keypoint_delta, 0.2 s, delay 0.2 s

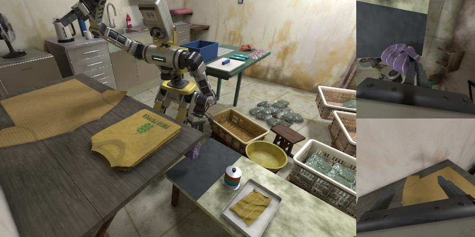R -544 103 978, -75 46 -47, -54 -1 84, 110. L 74 688 851, -24 96 -17, -78 -29 -56, 7. Base. Camera 1003, -1 56 83, 100 2 0

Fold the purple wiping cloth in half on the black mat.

R500500500 L500499500502502504495499499 B500500500
